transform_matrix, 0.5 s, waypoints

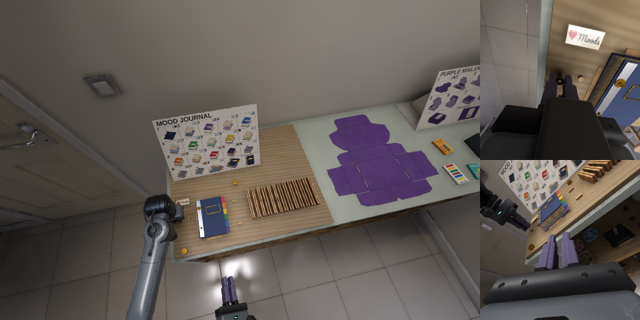R 173 45 870, 94 20 -26, 5 -87 -48, 13. L 391 260 852, 1 1 -100, 21 -98 -1, 15. Base. Head 0 62. Camera 224 0 1688, 47 0 -88, 0 -100 0
right matrix: 0.329 0.054 0.943 0.173 -0.442 -0.874 0.204 0.045 0.835 -0.484 -0.263 0.870; gripper: 0.013
left matrix: 0.977 0.213 0.005 0.391 0.213 -0.977 0.006 0.260 0.006 -0.005 -1.000 0.852; gripper: 0.015
base: 0.000 0.000 0.000
head: -0.002 1.084

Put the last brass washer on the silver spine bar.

right matrix: 0.328 0.054 0.943 0.173 -0.442 -0.874 0.204 0.045 0.835 -0.484 -0.263 0.870
left matrix: 0.977 0.212 0.004 0.374 0.212 -0.977 0.006 0.210 0.005 -0.005 -1.000 0.905; gripper: 0.000
